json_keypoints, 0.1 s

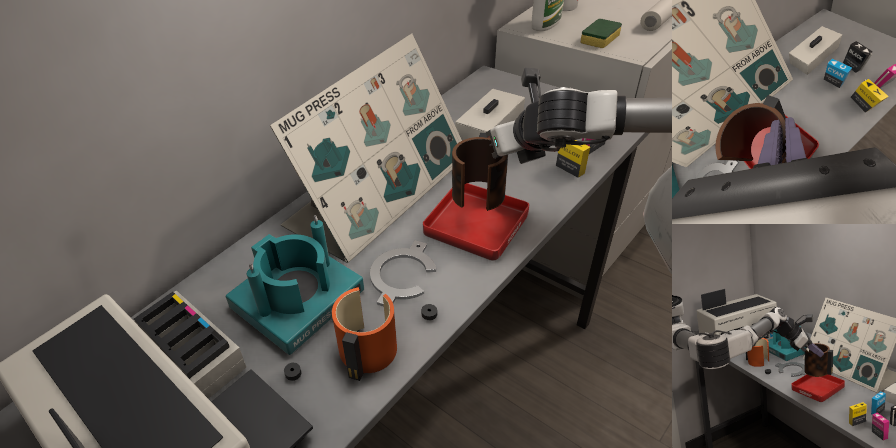R 785 -94 183, 72 -9 -69, -10 -100 2, 7. Base. Camera 43 439 816, 72 -20 -66, -36 -93 -12
{"arm": {"points": [698.6, -83.8, 265.8, 786.2, -80.7, 182.8, 783.6, -107.6, 183.4]}, "base": [0.0, 0.0, 0.000]}

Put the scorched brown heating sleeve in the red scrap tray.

{"arm": {"points": [699.0, -85.7, 263.8, 786.3, -86.0, 180.9, 784.3, -105.9, 181.3]}, "base": [-0.1, 0.0, 0.000]}
